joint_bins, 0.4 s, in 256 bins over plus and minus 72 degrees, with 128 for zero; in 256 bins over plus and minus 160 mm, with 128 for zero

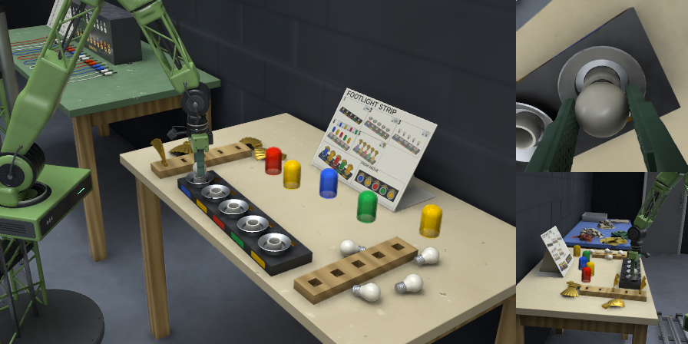R joints -16 24 131 0 25 168, 602 157 76, 0 0 -100, -47 89 0, 43. Torso joints 547. Base. Camera 1202 -1546 959, -21 87 -44, 97 23 0

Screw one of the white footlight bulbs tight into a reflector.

128 128 128 128 128 128 135 128 128 128 128
